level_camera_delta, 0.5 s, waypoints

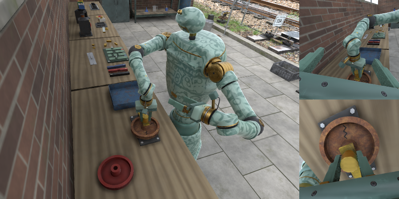R 5 736 738, 0 100 0, -99 0 -16, 35. L 143 480 595, -72 7 69, 66 39 64, 110. Base. Camera 842, 2 63 78, 100 -4 0

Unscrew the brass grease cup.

R501495504501377499490 L501499502500500500500 B500500500
